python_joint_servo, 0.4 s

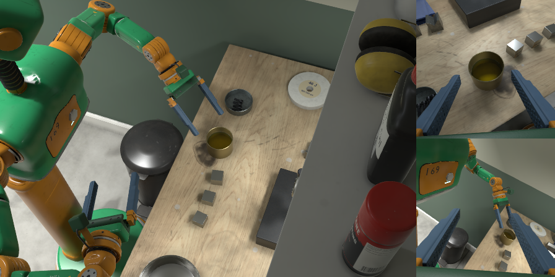R joints 78 55 -58 76 -25 99 -87, 322 -110 318, -35 90 -25, 88 41 26, 80. L joints -34 56 20 130 -121 43 -2, 379 231 83, 71 -33 -63, -42 -91 0, 80. Torso joints 853. Camera 718 -478 1291, -22 47 -86, 93 36 -5
right.servo_j([1.357, 0.960, -1.007, 1.325, -0.439, 1.726, -1.526])
right.gripper.move(0.080)
left.servo_j([-0.591, 0.971, 0.345, 2.276, -2.117, 0.758, -0.040])
left.gripper.move(0.080)
torso.move(0.853)

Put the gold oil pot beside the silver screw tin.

right.servo_j([1.359, 0.956, -1.008, 1.320, -0.441, 1.727, -1.526])
left.servo_j([-0.758, 0.941, 0.584, 2.364, -2.000, 0.814, -0.096])
